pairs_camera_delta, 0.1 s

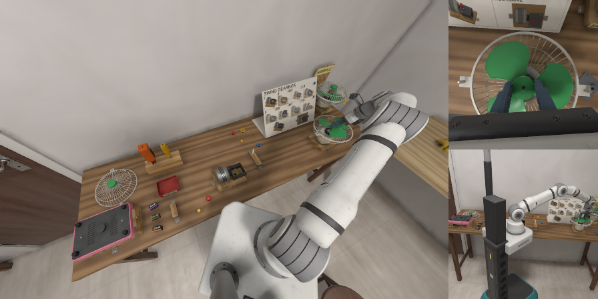R 639 -146 851, -19 27 94, 84 -45 30, 38. Base. Head 17 56. Camera 795, 0 -57 -82

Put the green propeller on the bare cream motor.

position x=-1 y=+4 z=+7 rotation rx=-0.5 ry=-0.2 rz=+0.0 grip=-10 | base forward=+0 left=+0 turn_left=+0.0
